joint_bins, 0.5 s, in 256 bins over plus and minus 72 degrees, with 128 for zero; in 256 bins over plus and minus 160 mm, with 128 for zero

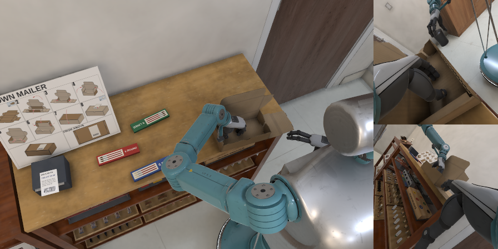R joints -33 33 -3 114 103 -29 -90, 282 -199 779, 34 37 -86, 59 63 50, 96, tips 16 -36 106, 21 130 107, 4 130 108. L joints 59 30 -76 87 86 -55 -50, 434 54 817, 0 0 -100, 8 100 0, 37, tips 17 -19 124, 21 -71 124, 4 -72 125. Torso joints 327. Base. Camera -40 516 1964, 45 -23 -87, -40 -91 3

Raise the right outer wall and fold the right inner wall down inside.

143 112 121 103 130 124 111 255 128 128 128 128 128 128 128 128 128 128 128 128 128 128 128 128 59 128 128 128 128 128 128 128 128 128 128 128 128 128
